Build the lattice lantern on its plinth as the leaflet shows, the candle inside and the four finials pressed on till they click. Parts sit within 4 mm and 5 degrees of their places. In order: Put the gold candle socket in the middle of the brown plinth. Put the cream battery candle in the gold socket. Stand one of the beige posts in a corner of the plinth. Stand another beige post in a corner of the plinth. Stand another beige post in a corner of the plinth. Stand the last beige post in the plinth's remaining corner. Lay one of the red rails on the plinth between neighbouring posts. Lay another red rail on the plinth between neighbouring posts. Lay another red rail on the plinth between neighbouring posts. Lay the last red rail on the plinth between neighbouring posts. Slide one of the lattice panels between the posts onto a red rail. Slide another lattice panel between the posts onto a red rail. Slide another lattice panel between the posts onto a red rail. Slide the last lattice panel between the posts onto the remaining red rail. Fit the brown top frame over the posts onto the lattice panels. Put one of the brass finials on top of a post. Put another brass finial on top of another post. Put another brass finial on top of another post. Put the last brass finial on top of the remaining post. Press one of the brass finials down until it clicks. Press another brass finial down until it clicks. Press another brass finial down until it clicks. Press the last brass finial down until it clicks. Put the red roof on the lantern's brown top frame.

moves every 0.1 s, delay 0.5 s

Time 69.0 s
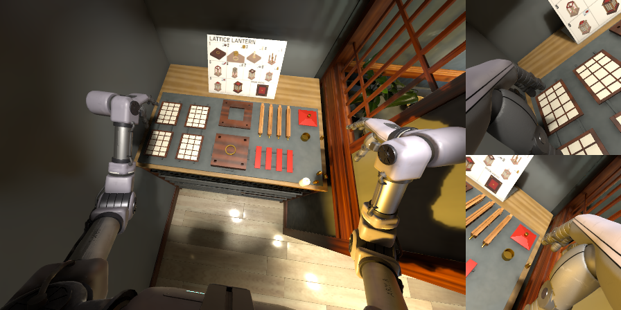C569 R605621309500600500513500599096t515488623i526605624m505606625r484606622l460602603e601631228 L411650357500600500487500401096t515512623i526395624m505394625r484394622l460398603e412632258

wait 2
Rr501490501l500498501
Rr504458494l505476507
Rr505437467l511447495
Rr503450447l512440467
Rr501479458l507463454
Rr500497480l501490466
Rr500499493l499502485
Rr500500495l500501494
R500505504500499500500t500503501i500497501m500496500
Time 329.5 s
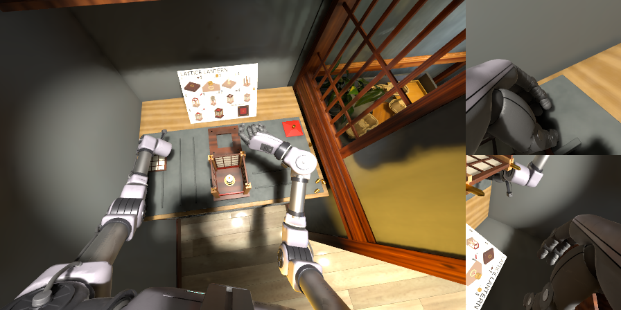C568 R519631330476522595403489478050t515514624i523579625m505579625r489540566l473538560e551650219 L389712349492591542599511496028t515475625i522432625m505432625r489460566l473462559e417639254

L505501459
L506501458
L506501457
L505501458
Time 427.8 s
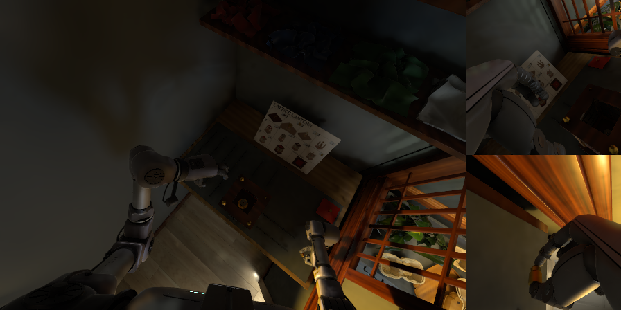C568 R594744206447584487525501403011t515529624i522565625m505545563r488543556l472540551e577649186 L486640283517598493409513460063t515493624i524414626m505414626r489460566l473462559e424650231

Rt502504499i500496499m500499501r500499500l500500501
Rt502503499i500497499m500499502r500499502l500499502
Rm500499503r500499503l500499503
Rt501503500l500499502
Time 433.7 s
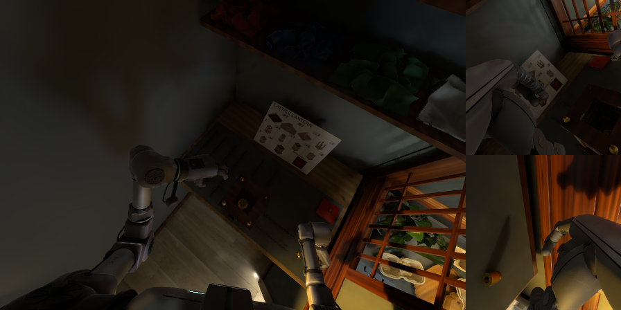C568 R600736202456567440589526463027t516518609i524576610m505544574r489540566l473538559e569649180 L486640283517598493409513460063t515493624i524414626m505414626r489460566l473462559e424650231

R499496496484465510500t500500499i500499500m500500501r500500499l500500501
R499496496483467509500t500499500r500501500l500500501
R499497496482467509500r500500501
R499497495480467509500
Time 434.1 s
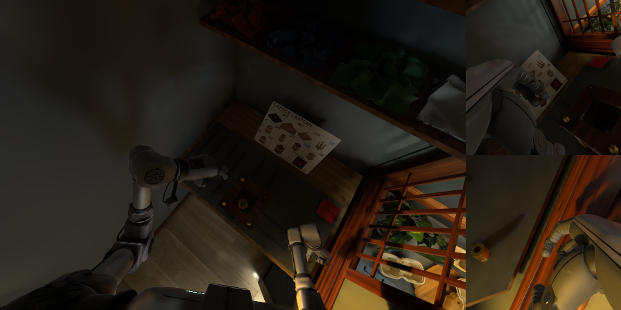C568 R602734201487553416590541512023t516521608i523574609m505544574r489540566l473538559e561650177 L486640283517598493409513460063t515493624i524414626m505414626r489460566l473462559e424650231

R498497495479468509500
R498497495478469508500
R498498494476469507500
R498499494476470506500
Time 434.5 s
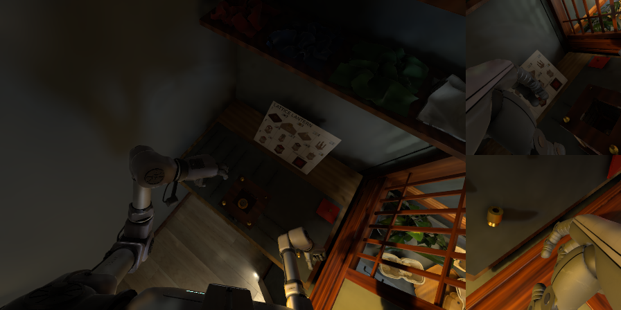C568 R603731199528532410567561542022t516521608i523572609m505544574r489540565l473538560e554649174 L486640283517598493409513460063t515493624i524414626m505414626r489460566l473462559e424650231

R497500495475470506500
R496501495474470506500
R497502496474471506500
R497502496474472505500
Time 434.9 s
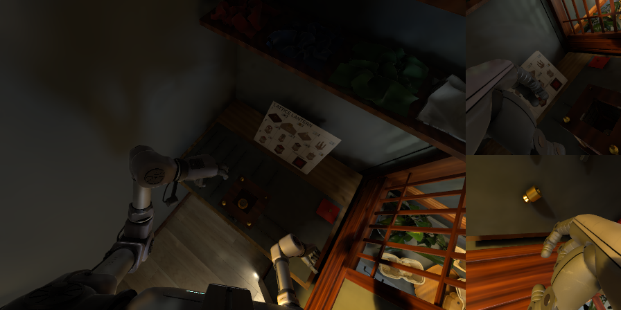C568 R604729198567511426535583544023t516520608i523572609m505544574r489540566l473538560e549647169 L486640283517598493409513460063t515493624i524414626m505414626r489460566l473462559e424650231

R497503496473471504500
R496504496473471503500
R497504497474471502500
R497504498474471501500
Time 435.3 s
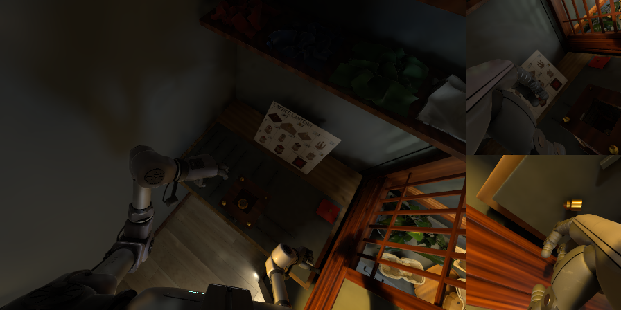C568 R603729197593497463511598519023t516520608i523572609m505544574r489540566l473538560e546645164 L486640283517598493409513460063t515493624i524414626m505414626r489460566l473462559e424650231

R497504497473471500500
R497505498474472498500
R497505498473471497500
R497504499473471497500
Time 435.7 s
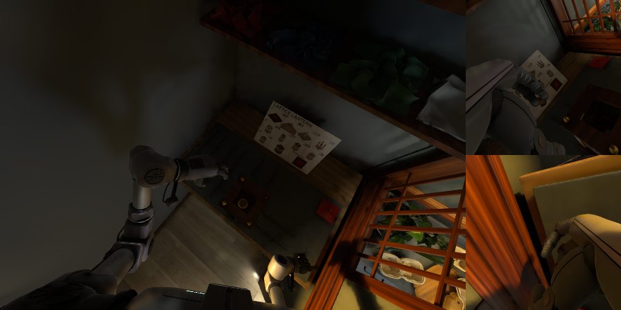C568 R602730197600497507504598481023t516520608i523572609m505544574r489540566l473538560e545642160 L486640283517598493409513460063t515493624i524414626m505414626r489460566l473462559e424650231

R497504500474470496500
R497505500474470494500
R497505500475471493500
R497505501476471492500
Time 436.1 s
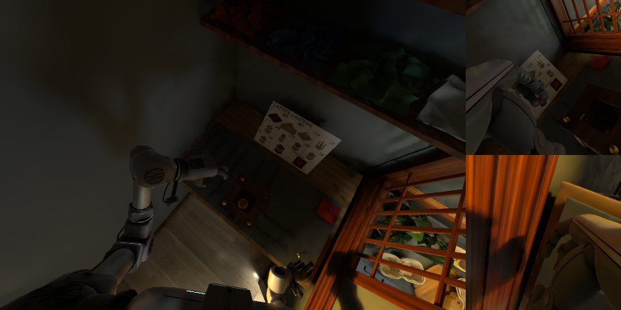C568 R600732198587508548521583449023t516520608i523572609m505544574r489540566l473538560e547640155 L486640283517598493409513460063t515493624i524414626m505414626r489460566l473462559e424650231

R497505502476470492500
R497506502476470491500
R497506502478470490500
R497506503478469488500
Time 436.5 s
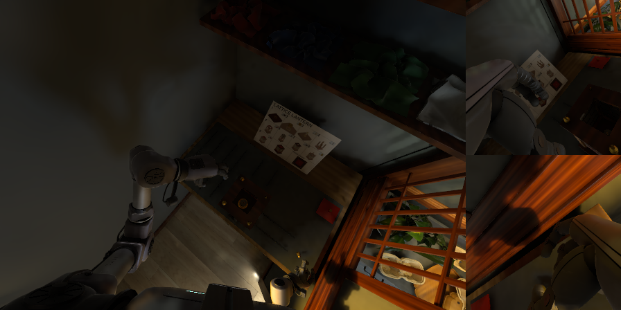C568 R598735199560529575552556436023t516520608i523573609m505544574r489540566l473538560e550637151 L486640283517598493409513460063t515493624i524414626m505414626r489460566l473462559e424650231

R497507503479470488500
R496509505481473489500
R497511506485478491500
R498511507491484494500
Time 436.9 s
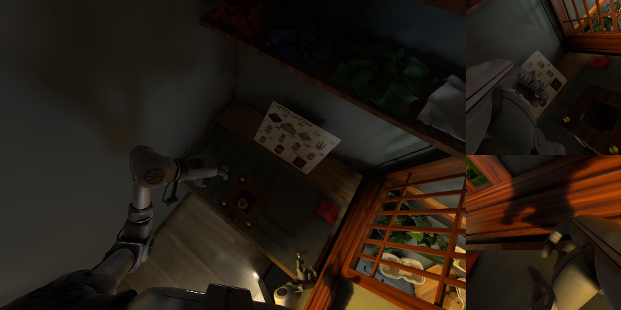C568 R595738200533549580581529449023t516520608i523573609m505544574r489540566l473538560e556635149 L486640283517598493409513460063t515493624i524414626m505414626r489460566l473462559e424650231

R500508506496492497500
R500504503498497499500
hold
hold
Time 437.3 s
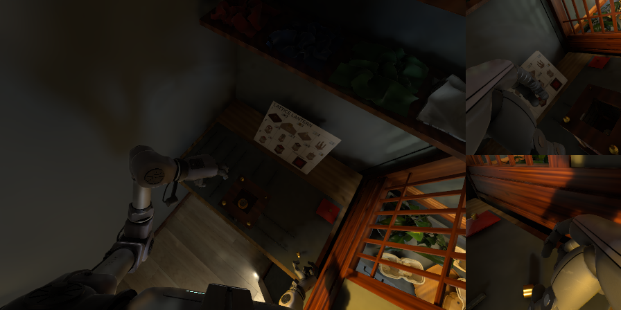C568 R593743201508573568600499490023t516520608i523573609m505544574r489540566l473538560e562635148 L486640283517598493409513460063t515493624i524414626m505414626r489460566l473462559e424650231

R500505504499500500500t500502500i500499500
R500510508498499500500t500505500i500495500
R499512511498499499500t500505500
R500512510498499499500i500495500
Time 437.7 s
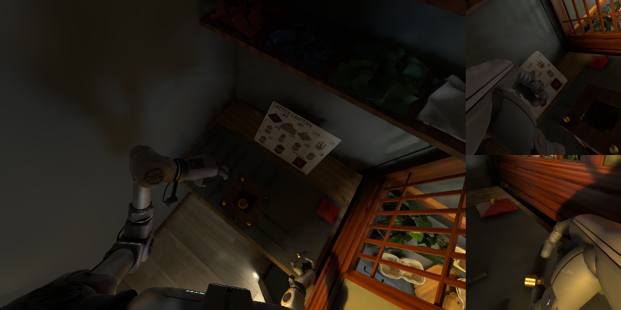C568 R592747203502579561600492506023t516520608i523573609m505544574r489540566l473538560e564636151 L486640283517598493409513460063t515493624i524414626m505414626r489460566l473462559e424650231

R500509507i500495500
R500504504499500500500i500495500
Rt500501500i500495500
Rt500503500i500495500
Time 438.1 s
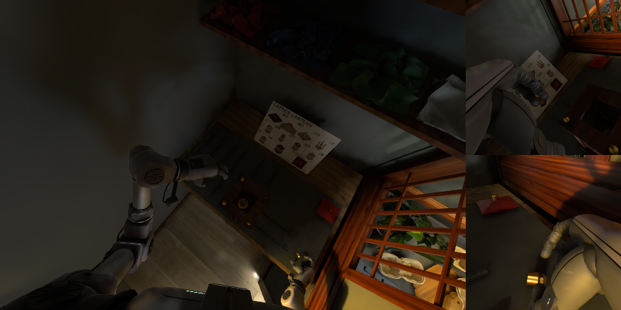C568 R592749205502580560599492507020t516522608i523571609m505544574r489540566l473538560e564638153 L486640283517598493409513460063t515493624i524414626m505414626r489460566l473462559e424650231

R501500500t500504500i500495500
Rt500504500i500495500
Rt500504500i500495500
Rt500504500i500495500
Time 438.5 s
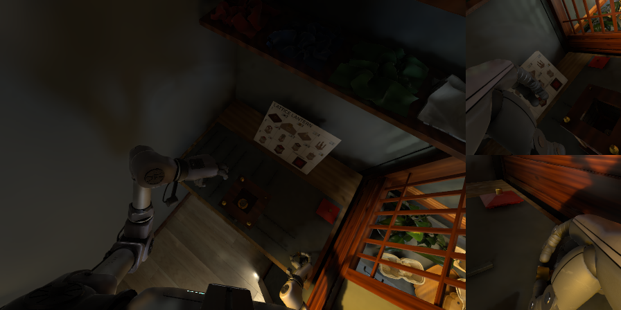C568 R592753207502581558599492508013t516526608i522564609m505544574r489540566l473538560e564641158 L486640283517598493409513460063t515493624i524414626m505414626r489460566l473462559e424650231

Rt500500499i500499499
Rt500503498i500497497m500500498r500500498l500500498
R500498499t501505497i500495496m500500497r500500497
R500495499m500500497r500500497l500500497
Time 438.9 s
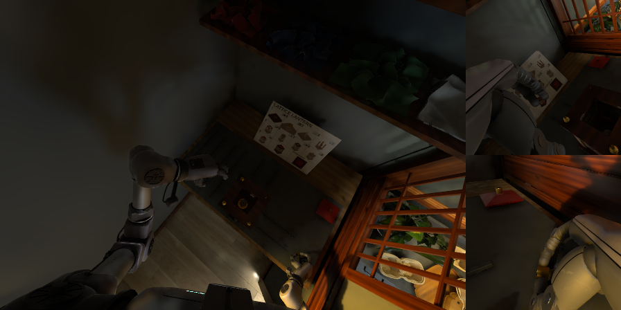C568 R592753208502581558599492508007t516529608i522559609m505544574r489540566l473538560e564641158 L486640283517598493409513460063t515493624i524414626m505414626r489460566l473462559e424650231

R500489498500501500500t501506498i500494497m500500497r500500497
R500483498501504501500m500500497r500500497l500500498
R499481502503512503500m500500497r500500497l500500498
R499482508506520506500m500500497r500500497l500500498
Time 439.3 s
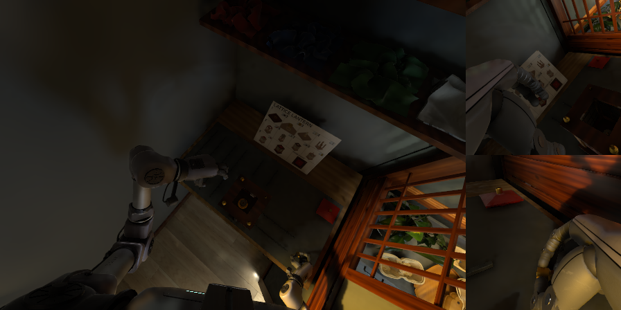C568 R592753208502581558599492508005t516530608i522557610m505544574r489540566l473538560e564641158 L486640283517598493409513460063t515493624i524414626m505414626r489460566l473462559e424650231

R498486514508527509500
R499490516510532511500m500500497r500501497l500501498
R498492518511534513500
R497493519511533514500m500500497l500501498
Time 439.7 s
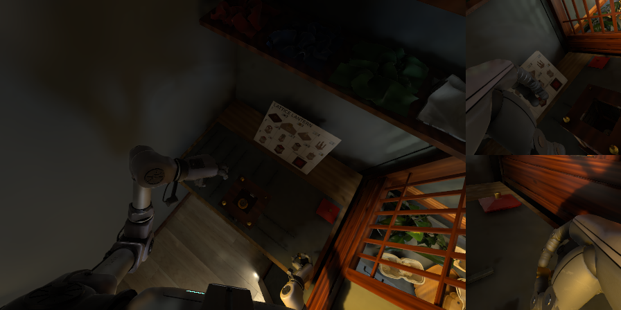C568 R592748207503581558600492505005t516530608i522557609m505544570r489540562l473538557e563638153 L486640283517598493409513460063t515493624i524414626m505414626r489460566l473462559e424650231

R497493519511533514500m500501498r500501499l500501498
R497492519512533515500
R496492519511533516500
R495492521511533518500
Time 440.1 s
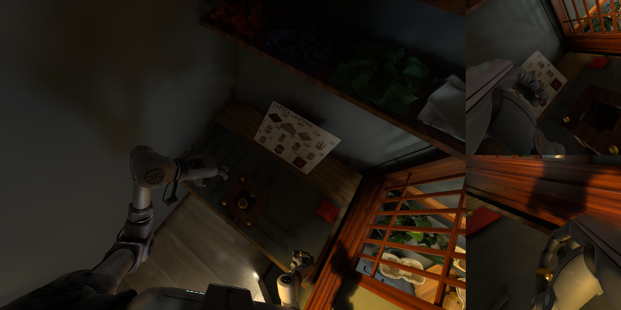C568 R592741212516576564594507468005t516530608i522557609m505544566r489540558l473538554e554637150 L486640283517598493409513460063t515493624i524414626m505414626r489460566l473462559e424650231

R493492522510531519500
R492490523508530521500
R489487526506529525500
R485484529503525527500
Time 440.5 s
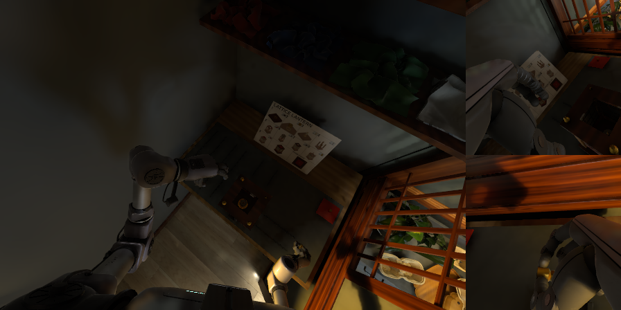C568 R591738220531570564564535431005t516530608i522557609m505545563r488542556l472539552e544639155 L486640283517598493409513460063t515493624i524414626m505414626r489460566l473462559e424650231

R481480532500519531500
R477475535498512534500
R475469537496504536500
R473465535495497535500
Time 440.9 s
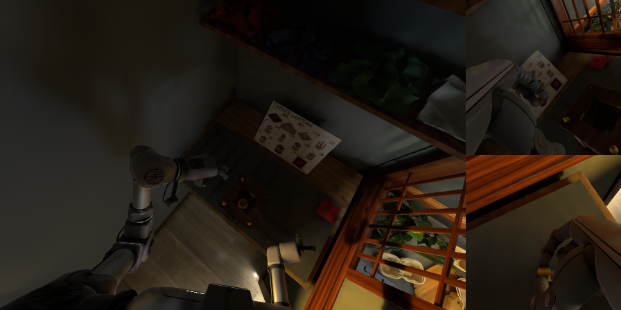C568 R589734229540571557512558420005t516530608i522557609m505545563r488542556l472539552e541642161 L486640283517598493409513460063t515493624i524414626m505414626r489460566l473462559e424650231

R473460534496492535500
R473459531496489535500
R473457530497487537500
R473457528498489537500
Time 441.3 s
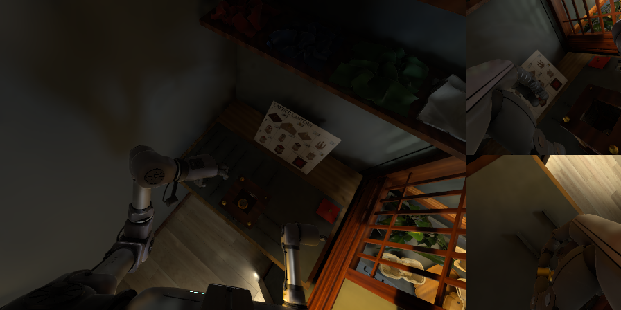C568 R581727240525583550466555424005t516530608i522556609m505545563r488542556l472539552e551647169 L486640283517598493409513460063t515493624i524414626m505414626r489460566l473462559e424650231

R472460528498493537500
R470467529497496536500
R471480527497498531500
R476493522497500524500
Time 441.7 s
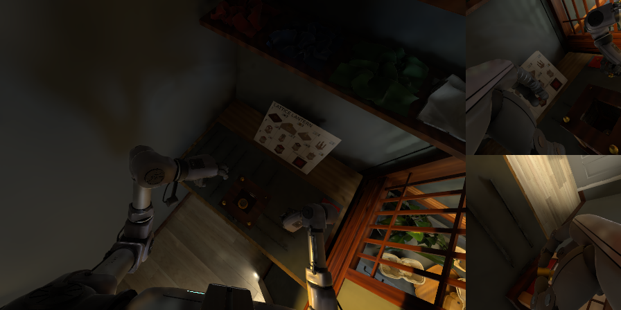C568 R564709257470585543449523417005t516530608i522556609m505545563r488542556l472539552e571649182 L486640283517598493409513460063t515493624i524414626m505414626r489460566l473462559e424650231

R483502514497501516500
R492506506498500507500
R497504501499500502500
hold
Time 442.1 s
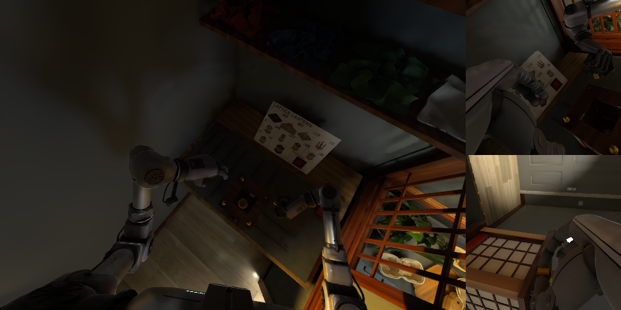C568 R549690269425557534455494411005t516530608i522556609m505545563r488542556l472539552e582649198 L487640283517598493409513460063t515493624i524414626m505414626r489460566l473462559e424650231

hold
hold
hold
R501501500
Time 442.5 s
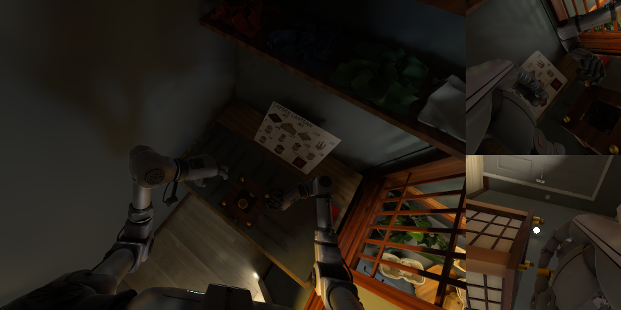C568 R541689275413538533458480412005t516530608i522556609m505545563r488542556l472539552e578650208 L486640283517598493409513460063t515493624i524414626m505414626r489460566l473462559e424650231

hold
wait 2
R500501499499500498500
R500501499498500497500
R500502498498500496500
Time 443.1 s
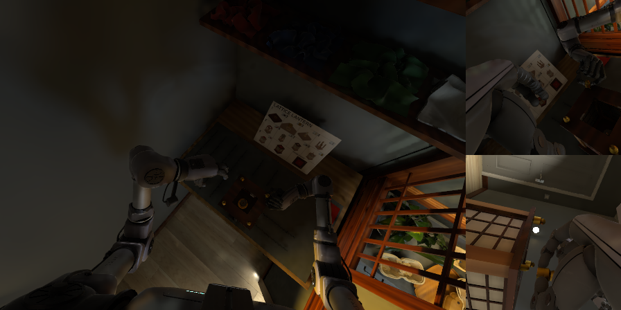C568 R541689275413538532458479412005t516530608i522556609m505545563r488542556l472539552e577650208 L486640283517598493409513460063t515493624i524414626m505414626r489460566l473462559e424650231

R500502498498500496500
hold
R499501500499500499500
hold
R500502500
